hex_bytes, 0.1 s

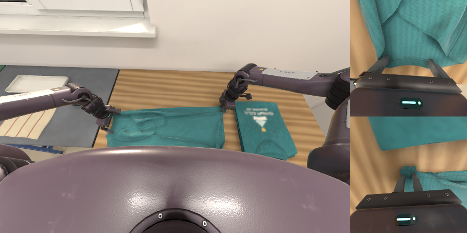R 301 649 375, -1 100 0, -6 0 -100, 20. L -370 654 275, 0 100 1, -7 1 -100, 110. Base. Camera 668, 0 90 44, 100 0 0

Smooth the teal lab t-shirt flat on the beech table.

8547FD7FF800800800D158047FF7FE800800800011800800800
